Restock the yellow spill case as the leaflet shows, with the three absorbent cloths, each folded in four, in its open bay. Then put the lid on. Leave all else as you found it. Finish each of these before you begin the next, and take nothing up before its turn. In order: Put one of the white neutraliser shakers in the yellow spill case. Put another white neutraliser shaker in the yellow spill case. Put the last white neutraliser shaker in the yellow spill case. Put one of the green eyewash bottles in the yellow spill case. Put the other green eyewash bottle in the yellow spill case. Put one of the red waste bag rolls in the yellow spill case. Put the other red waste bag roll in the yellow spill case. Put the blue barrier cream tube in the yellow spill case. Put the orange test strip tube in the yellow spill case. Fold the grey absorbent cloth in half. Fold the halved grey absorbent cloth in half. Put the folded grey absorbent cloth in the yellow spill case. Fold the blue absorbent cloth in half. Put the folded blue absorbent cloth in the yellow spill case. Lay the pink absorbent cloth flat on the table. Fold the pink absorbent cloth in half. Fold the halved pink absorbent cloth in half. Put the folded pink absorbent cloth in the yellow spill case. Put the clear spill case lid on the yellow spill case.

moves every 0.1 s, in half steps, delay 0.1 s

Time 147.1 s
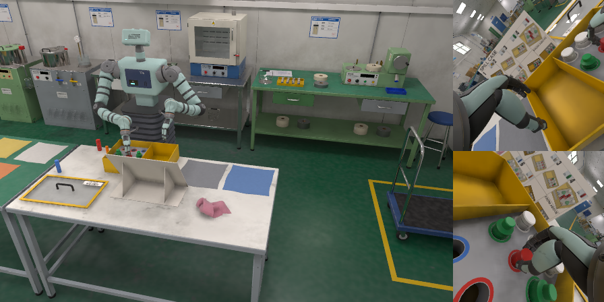C529 R341782741500600500514500401022t513521604i517556605m504556605e280734812 L404754745500600499517501598060t513497605i517424605m503424605e453738820

R499498503
hold
hold
hold
Rt501515496i500491497m500494498
Rt500506499i500497499m500497499
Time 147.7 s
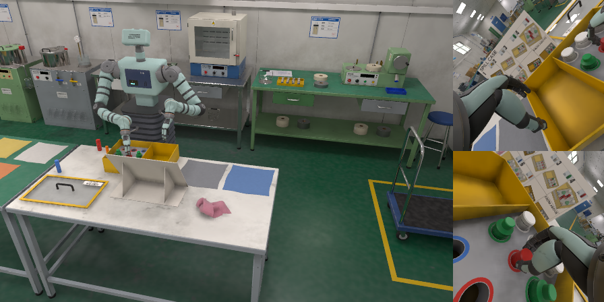C529 R341782741500600500514500401022t513521604i518556605m504556605e280734812 L404754745500600499517501598060t513497605i517424605m503424605e453738820

Rt500499500i500501500m500501500
Rt500499500m500501500
Rt500498500i500502500m500502500
Rt500498500i500502500m500502500
Rt500495500i500505500m500506500
Rt500494500i500507500m500507500
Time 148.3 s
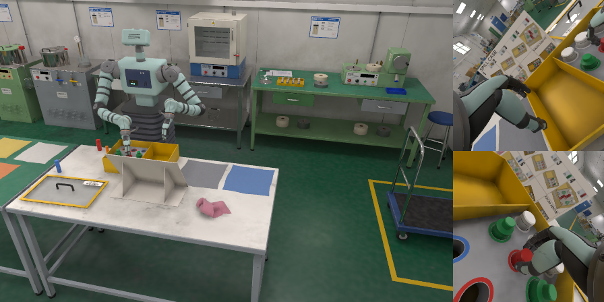C529 R341782741500600500514500401030t513517605i518559605m504560606e280734812 L404754745500600499517501598060t513497605i517424605m503424605e453738820

hold
Ri500504500
Rt500499500
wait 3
R499484503
R498468501
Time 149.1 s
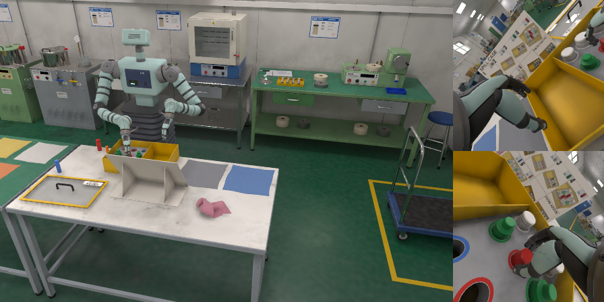C529 R341782741500600500514500401040t513513605i518565605m504566606e280734812 L404754745500600499517501598060t513497605i517424605m503424605e453738820

R496456502
R495452504i500501500m500501500
R487460511
R476470518t500499500
R457476530i500501500
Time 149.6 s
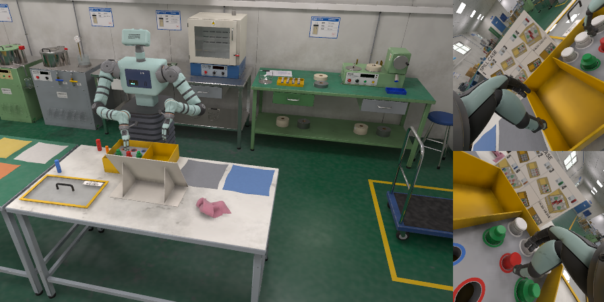C529 R339771742500600500514500401041t513513605i518566605m504566606e276734812 L404754745500600499517501598060t513497605i517424605m503424605e453738820

R438480543i500501500m500501500e440506531
R427484551t500499500
R420486556t500499500i500501500m500501500
R419490557i500501500
R420494556
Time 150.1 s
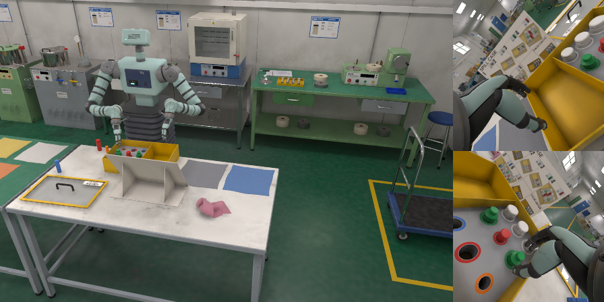C529 R321767754500600499514499401043t513511605i518567605m504567606e257736825 L404754745500600499517501598060t513497605i517424605m503424605e453738820

R426496553502504499500
R429500550502508499500
R426504553501510502500e442486563
R420506556501512502500
R420508556500512500500
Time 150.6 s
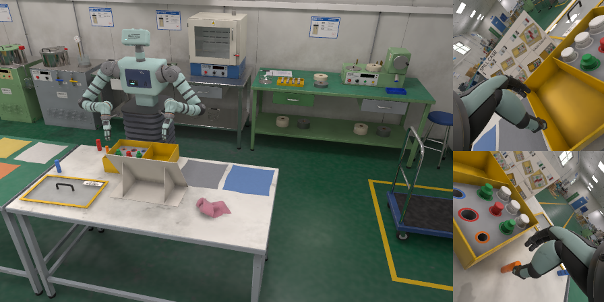C529 R300767769500600499508499400044t513511605i518567605m504567606e240733843 L404754745500600499517501598060t513497605i517424605m503424605e453738820

R423512557500512500500
R428516554503512501500
R436518546503512501500
R450522535500512500500
R467524525500512500500
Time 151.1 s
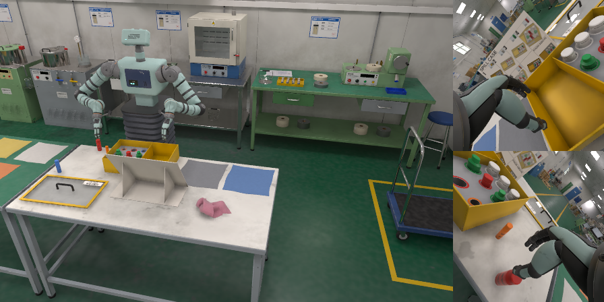C529 R280772782500600500497500400044t513511605i518567605m504567606e230726862 L404754745500600499517501598060t513497605i517424605m503424605e453738820

R482530513501508502500
R494536505501504502500
R501536502
R503530501
R501516502
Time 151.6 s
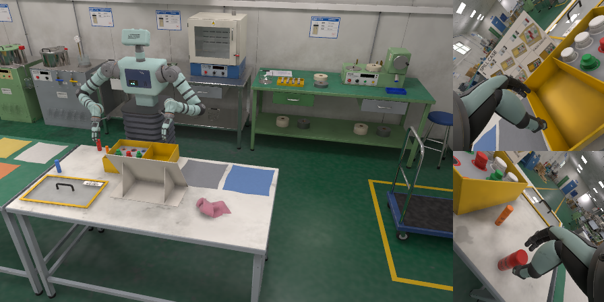C529 R276782785500600500491500400044t513511605i518567605m504567606e233729866 L404754745500600499517501598060t513497605i517424605m503424605e453738820

hold
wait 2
Rt500501500i500499500m500499500
R503496501
Rt500505500i500495500m500494500
Rt500505500
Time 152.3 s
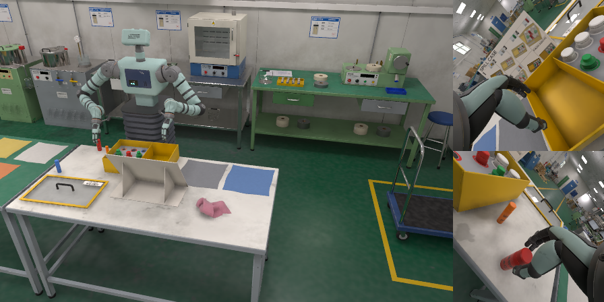C529 R277783785500600500492500400042t513512605i518567605m504567606e233729866 L404754745500600499517501598060t513497605i517424605m503424605e453738820

Rt500505500i500495500m500494500
Rt500505500i500495500m500494500
Rt500505500i500496500m500494500
Ri500496500m500494500
Rt500505500i500496501m500494500
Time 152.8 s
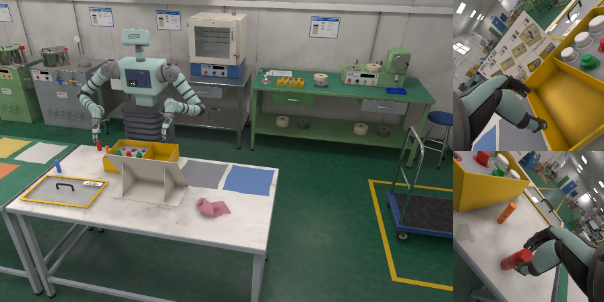C529 R277783785500600500492500400027t513519605i518559605m504558606e233729866 L404754745500600499517501598060t513497605i517424605m503424605e453738820

Rt500500499i500496500m500499499
Ri500495500m500500499
Rt500503499i500498499m500497499
Rt500511498i500495499m500495499
Rt501517497i499492498m500493499
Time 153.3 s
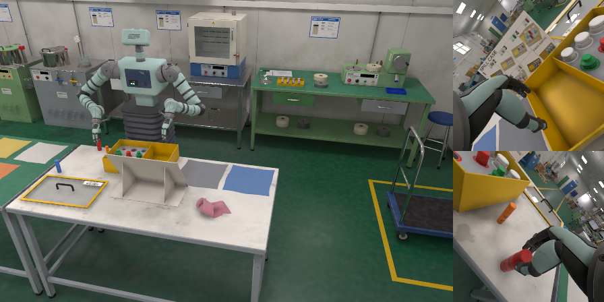C529 R277783785500600500492500400025t513518604i518556605m503556606e233729866 L404754745500600499517501598060t513497605i517424605m503424605e453738820

Rt501517496m500494498
hold
Ri500491497m500493497
hold
hold
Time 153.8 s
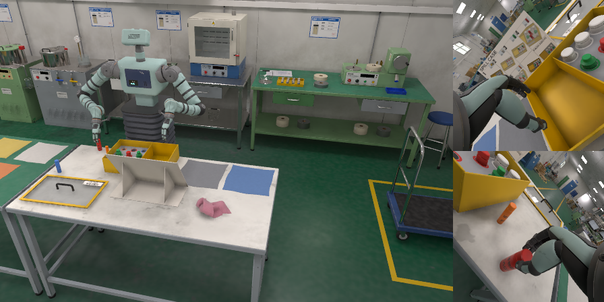C529 R277783785500600500492500400022t513520604i518555605m503556606e233729866 L404754745500600499517501598060t513497605i517424605m503424605e453738820

R500486500
R501472502
R503456501e488484493
R509446500e487484486
R522436496e495494476
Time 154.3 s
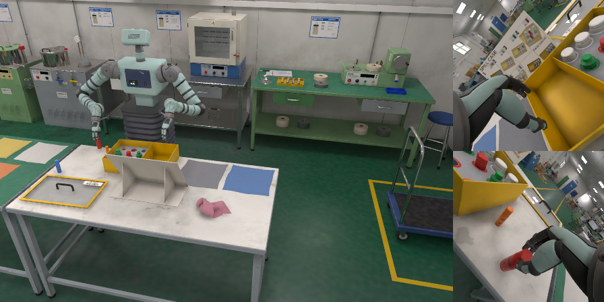C529 R277776784500600500492500400022t513520604i518555605m502556606e231727864 L404754745500600499517501598060t513497605i517424605m503424605e453738820

R533430491e502502463
R543434488m501493497
R547444486500498500500t501517495i499491497m501492497
R545456487500488500500t501519495i499489497m501491497
R543464488500478500500t501520494
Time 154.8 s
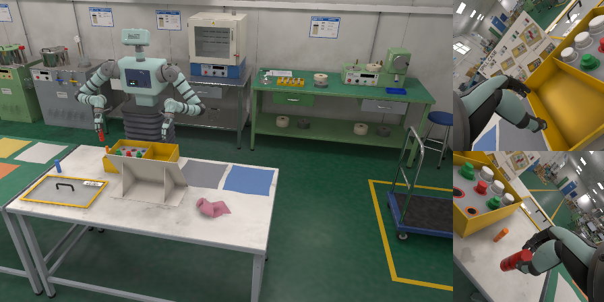C529 R288760781500600500493500400022t513521604i518554605m503556606e234729852 L404754745500600499517501598060t513497605i517424605m503424605e453738820

R540468487500474500500
R540472487499472498500t500517495i499491497
R540476487499472498500t500514497i499493498m501493497
R542478486500474500500
R546482485500474500500
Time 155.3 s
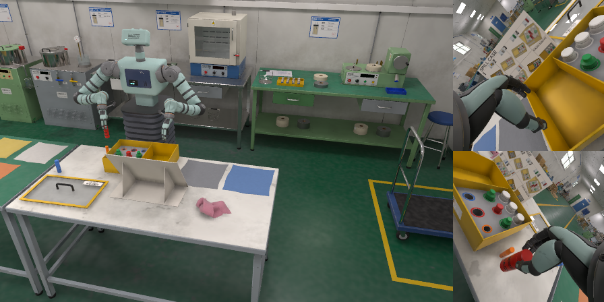C529 R299753777500600500519500402022t513520605i518554605m503556606e236727840 L404754745500600499517501598060t513497605i517424605m503424605e453738820

R548488484500476500500
R556492482499484498500
R563494479499492498500
R571498473
R578500469t501516496i499492498m501492497
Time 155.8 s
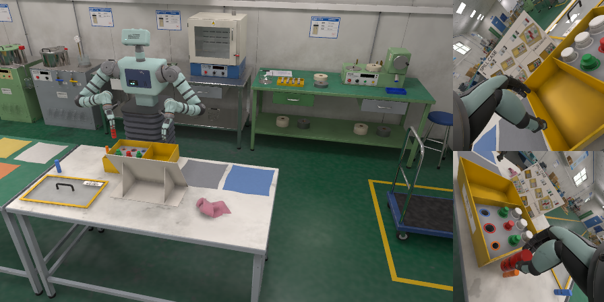C529 R315751771500600500534500406022t513520605i518554605m503555605e247729826 L404754745500600499517501598060t513497605i517424605m503424605e453738820

R582500467t501518495i499491497
R583500469t501520494i499490496m501491496
R576502473i500489496
R565506478t501521494
R550514485
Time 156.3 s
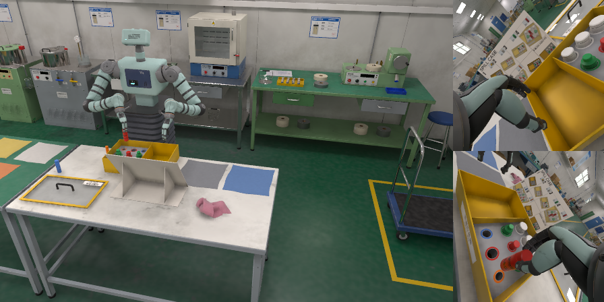C529 R337752763500600501534501406022t513520605i518554605m503555605e266731813 L404754745500600499517501598060t513497605i517424605m503424605e453738820

R536524492
R519540498
R507552501
R503544501
R499528503
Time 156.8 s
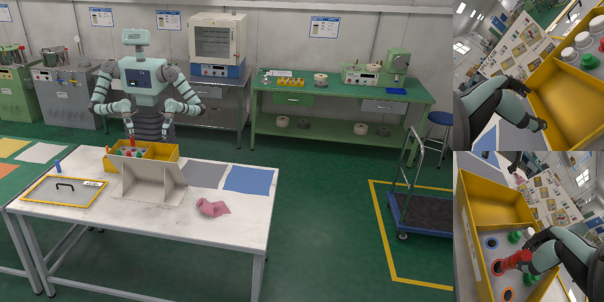C529 R345763760500600500534500406022t513521605i519554605m504555605e271734815 L404754745500600499517501598060t513497605i517424605m503424605e453738820

R497512504t501517495i498492498m500491497
Rt501515496i498494498m500492497
hold
hold
R499498503
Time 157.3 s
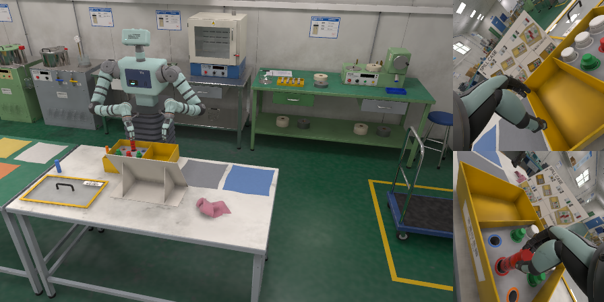C529 R345766760500600500534500406022t513520605i517555605m503556605e271735815 L404754745500600499517501598060t513497605i517424605m503424605e453738820

R499502503
R499506503
R499508503
R497508504
R497508504
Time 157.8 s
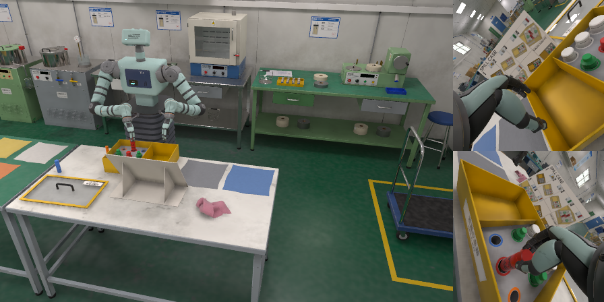C529 R345768761500600500534500406022t513520605i517555605m503556605e271736816 L404754745500600499517501598060t513497605i517424605m503424605e453738820

R499508503
R499508503
R499508503
R498508501
R498508501
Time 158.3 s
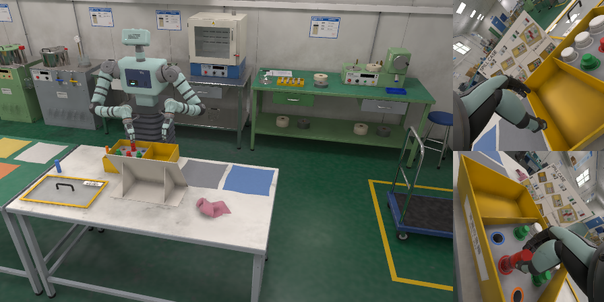C529 R345771761500600500534500406022t513520605i517555605m503556605e271736817 L404754745500600499517501598060t513497605i517424605m503424605e453738820

R499508503
R499508503t500514496
R499508503
R499508503
R498508501
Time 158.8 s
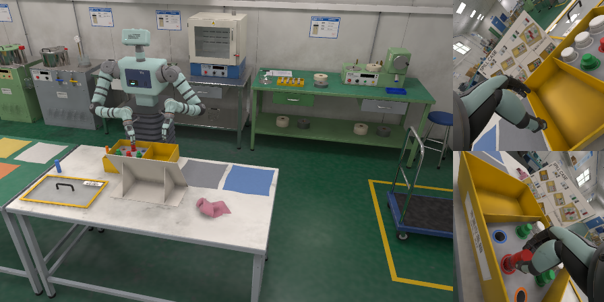C529 R345774761500600500534500406022t513520605i517555605m503555605e271737818 L404754745500600499517501598060t513497605i517424605m503424605e453738820

R499508503
R497508504
R497508504
R499508503
R499508503
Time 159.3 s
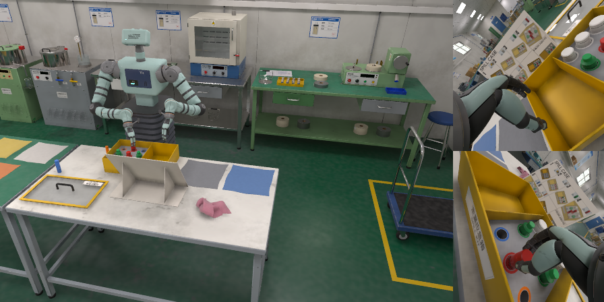C529 R344778761500600500534500406022t513520604i517555605m503555605e271738819 L404754745500600499517501598060t513497605i517424605m503424605e453738820

R498508501
R498508501
R499506503
R499506503
R499508503t499515497i500493499
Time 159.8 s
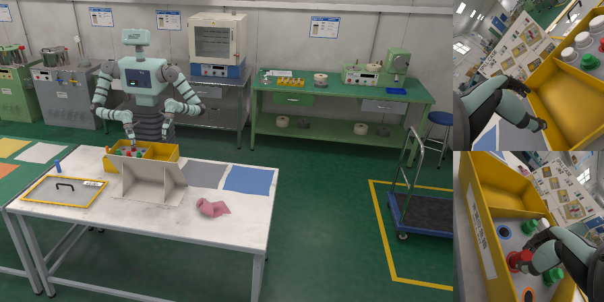C529 R345780761500600500534500406022t513520604i517555605m503555605e271738819 L404754745500600499517501598060t513497605i517424605m503424605e453738820

R499508503
R498506501
R498504501
R499496503t500518495i500492498m501490496
Rt501519494
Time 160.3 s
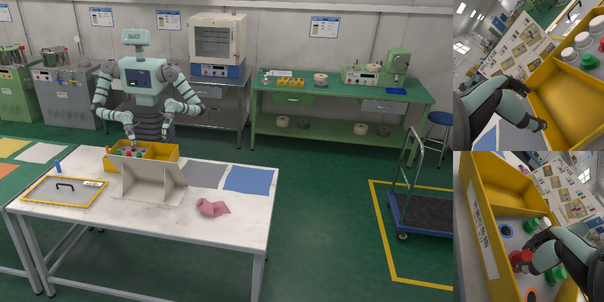C529 R345782761500600500534500406022t512520605i518554605m503555605e272738819 L404754745500600499517501598060t513497605i517424605m503424605e453738820

R498498501i499492497
hold
hold
hold
Rt501514497i500494499m501492497
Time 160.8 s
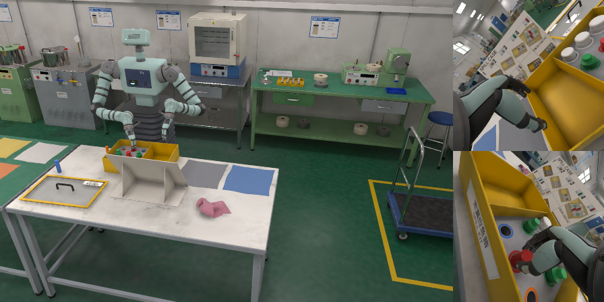C529 R345782761500600500534500406022t512520604i518554605m503555605e272738819 L404754745500600499517501598060t513497605i517424605m503424605e453738820

Rt500505499i500498499m500497499
Rt500499500i500501500m500501500
Rt500499500m500501500
Rt500498500i500502500m500502500
Rt500498500i500502500m500502500
Rt500495500i500507500m500506500
Rt500495500i500508500m500507500
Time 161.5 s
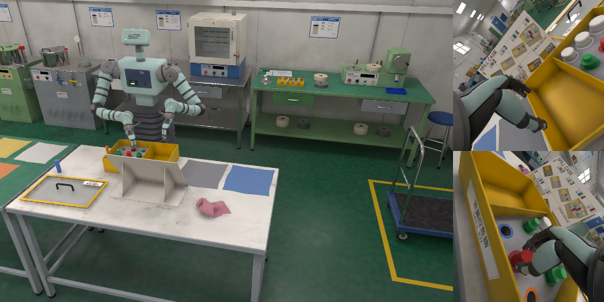C529 R345782760500600500534500406028t512517605i518557605m503558605e272738819 L404754745500600499517501598060t513497605i517424605m503424605e453738820

Rt500497500
hold
hold
hold
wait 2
R497484504
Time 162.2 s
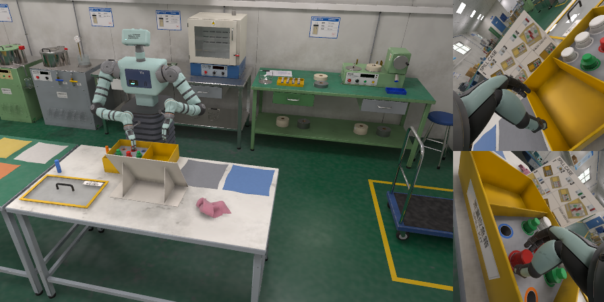C529 R345782760500600500534500406039t512513605i518565605m503565606e272738819 L404754745500600499517501598060t513497605i517424605m503424605e453738820

R497468504
R499458503
R498454501
R489460496
R476468492
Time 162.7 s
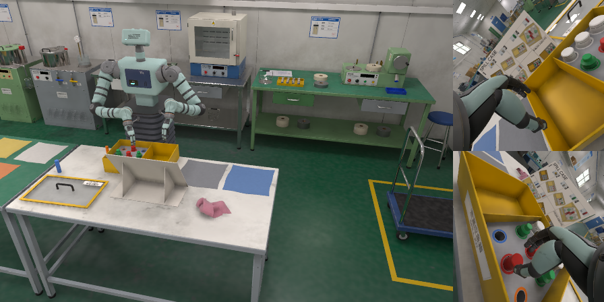C529 R344772760500600500534500406039t512513605i518565605m503565606e270737818 L404754745500600499517501598060t513497605i517424605m503424605e453738820

R460474486
R441478479
R428482475
R420484472i500501500
R413486466e442466504
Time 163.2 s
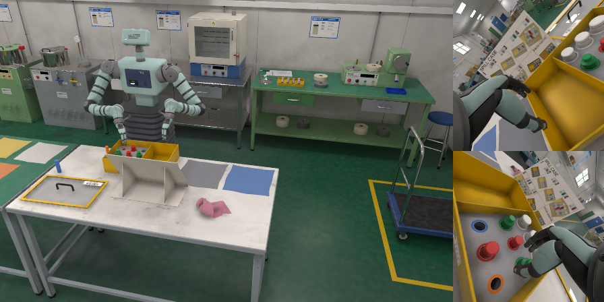C529 R327767753500600500534500406039t512513605i518565605m503565606e259732818 L404754745500600499517501598060t513497605i517424605m503424605e453738820

R410488465
R410488465
R413492466m500501500
R419494470498504501500
R422496471498508501500
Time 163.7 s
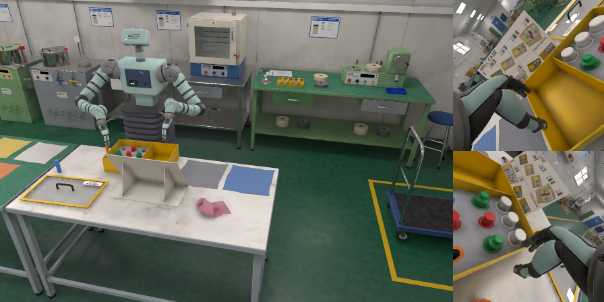C529 R303765743500600500533500405039t512513605i518565605m503565606e246723820 L404754745500600499517501598060t513497605i517424605m503424605e453738820

R421498469500514500500
R420498467500518500500
R416500467501520502500
R412500465499520503500
R409500464498520501500
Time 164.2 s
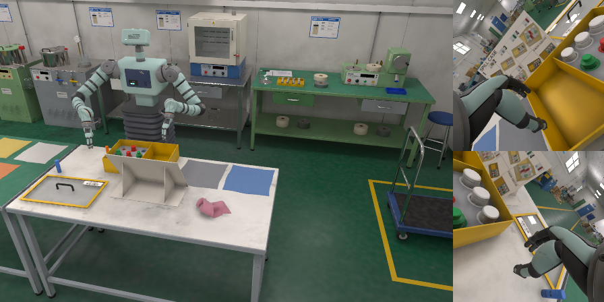C529 R280765733500600500517500401040t512513605i518565605m503566606e241719821 L404754745500600499517501598060t513497605i517424605m503424605e453738820

R409502464498520501500
R410504465498520501500
R410504465500520500500
R415504466500520500500
R421506469499520503500
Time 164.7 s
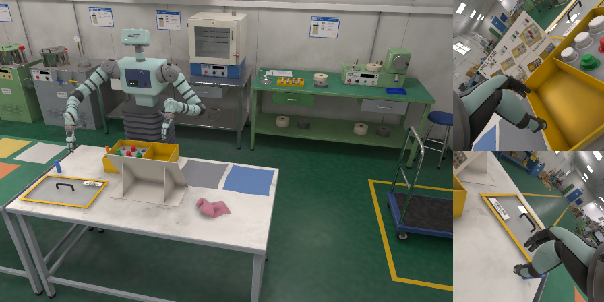C529 R255767722501600500498500400040t512513605i518565605m503566606e241715818 L404754745500600499517501598060t513497605i517424605m503424605e453738820

R429510472499520503500
R434510474498518501500
R444510476498518501500
R456512481499520503500
R467514487499520503500
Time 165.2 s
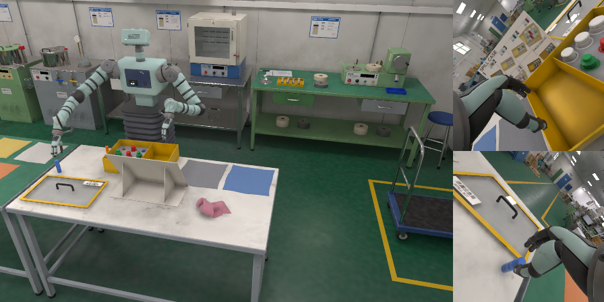C529 R238771715500600500479500402040t512513605i518565605m503566606e247712810 L404754745500600499517501598060t513497605i517424605m503424605e453738820

R479516493499518503500
R490524498500514500500
R498534501500508500500
R501532502
R501526502
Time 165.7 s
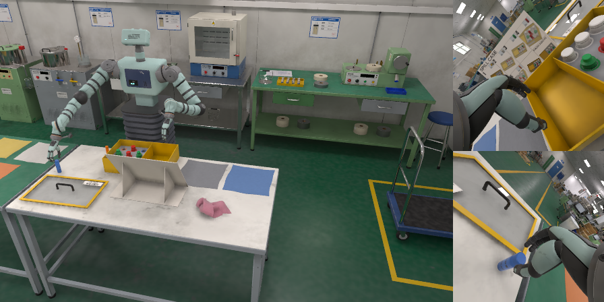C529 R234779714500600500469500405040t512513605i518565605m503566606e255712805 L404754745500600499517501598060t513497605i517424605m503424605e453738820

R501514502
hold
R500496504
R500496504
hold
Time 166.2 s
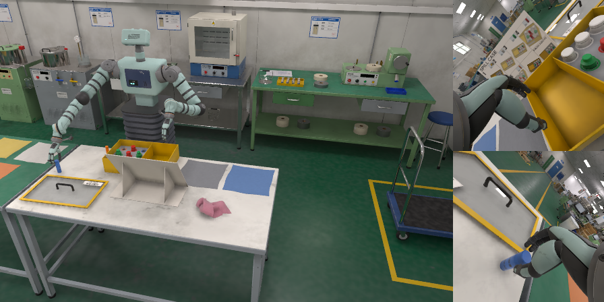C529 R234782714500600500469500405040t512513605i518565605m503566606e257712803 L404754745500600499517501598060t513497605i517424605m503424605e453738820

hold
R502498504t501503500i500499500m501499500
R503500505t501508499i500496500m501497499
Rt500505500i500495500m500494500
Rt500505500
Rt500503500i500496500m500495500
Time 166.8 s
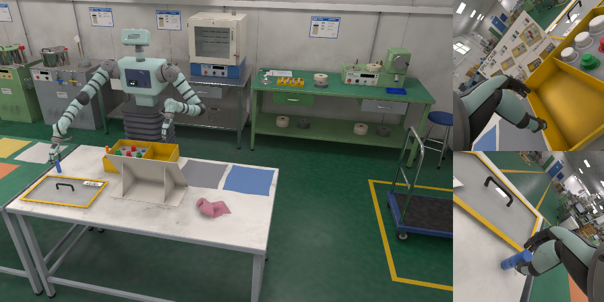C529 R235782714500600500469500405029t513519604i518561605m503561605e257713803 L404754745500600499517501598060t513497605i517424605m503424605e453738820

Rt500504500i500496500m500495500
Rt500504500i500496500m500495500
Rt500504500i500496500m500495500
Rt500504500i500496500m500495500
Rt500499500i500496500m500500499
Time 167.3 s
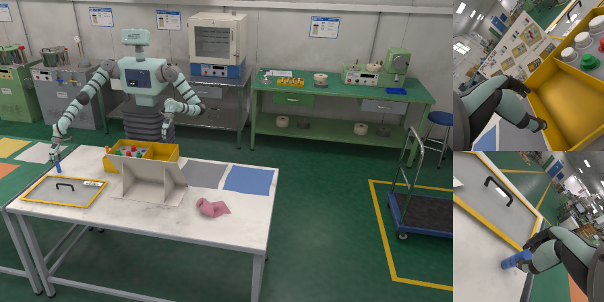C529 R235782714500600500469500405020t513523605i518556605m503556606e257713803 L404754745500600499517501598060t513497605i517424605m503424605e453738820

Ri500495500m500500499
Rt500505499i500498500m500497499
Rt501514496i499495498m500494499
Rt501517495i499494497
hold
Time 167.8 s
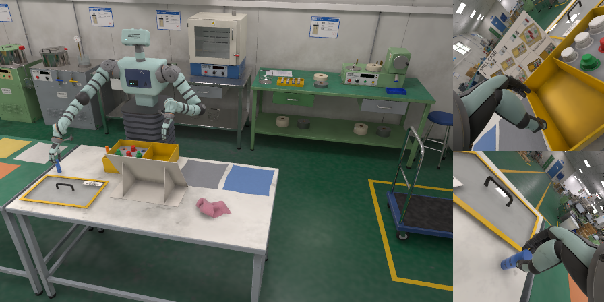C529 R235782714500600500469500405018t513524604i518554605m503555606e257713803 L404754745500600499517501598060t513497605i517424605m503424605e453738820

Rt501514496i500493498m501494498
hold
hold
hold
hold
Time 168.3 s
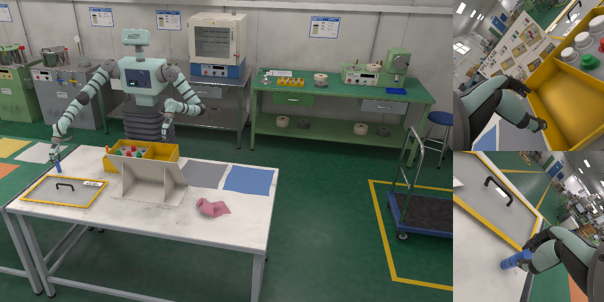C529 R235782714500600500469500405018t513524604i518554605m504555606e257713803 L404754745500600499517501598060t513497605i517424605m503424605e453738820

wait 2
R503482505
R503468505
R504458505t500514496i499492498m500493497
R509452505
R524454513t500516495i499491497m500492497
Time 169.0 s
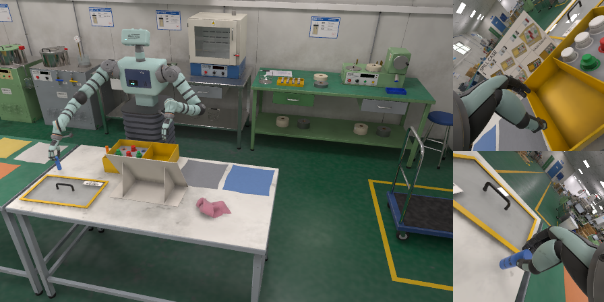C529 R236774714500600500469500405018t513524604i518554605m504555605e250713808 L404754745500600499517501598060t513497605i517424605m503424605e453738820

R541458525t501518495i500490497m500492497
R558464537t501519494i500489496e462506541
R571468546m500491497
R579472549
R579476549
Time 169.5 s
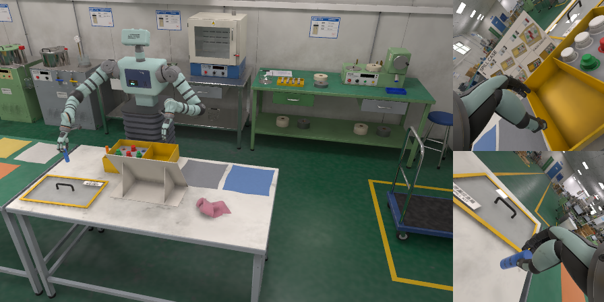C529 R252765724499600499469499405016t513525604i519553605m503555606e241715819 L404754745500600499517501598060t513497605i517424605m503424605e453738820

R574478544502494499500
R567476537502486499500
R562476532502480499500
R559476531502474499500
R556474529501472497500
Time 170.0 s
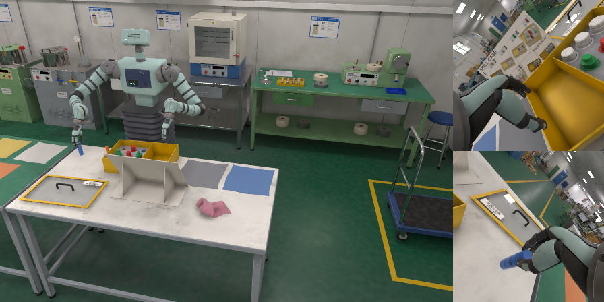C529 R270759734499600499483499401016t513525604i519552605m502555606e238717823 L404754745500600499517501598060t513497605i517424605m503424605e453738820

R556474529501472497500
R555476527500472500500i499491497m501491496
R554476525500472500500
R554478525502472499500t500515495i499493498
R554480525502472499500t500517494i499492497
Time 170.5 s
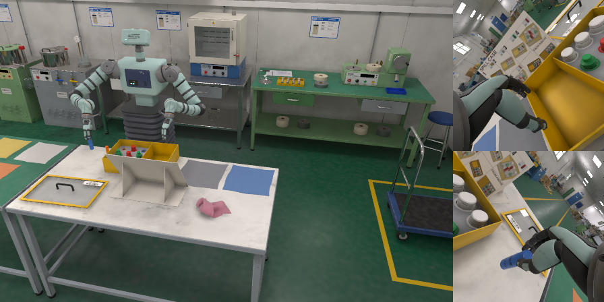C529 R285753741499600500510500400016t513525604i519552605m502554605e237716823 L404754745500600499517501598060t513497605i517424605m503424605e453738820

R556482524501472497500t500518494i499491497
R558484523499472498500t500515495i499493498
R560488522500472500500t500513496i499494498m501492496
R562492523502474499500t500512497i499495499
R569494523500484500500m501492497
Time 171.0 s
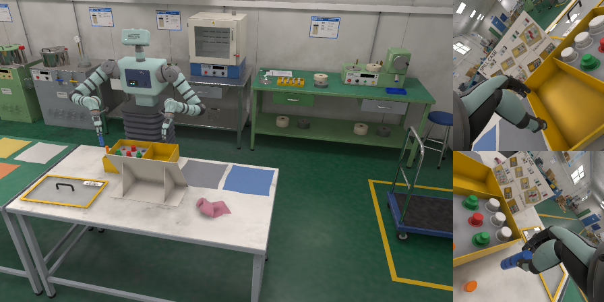C529 R302750748500600500535500407017t513524604i518553605m502554605e240716820 L404754745500600499517501598060t513497605i517424605m503424605e453738820

R574496520
R581498521t500514496i499494498
R586498523501500497500t500516495i499493498
R590498521t500514496i499494498
R592498520t500516495i499493498m501491496
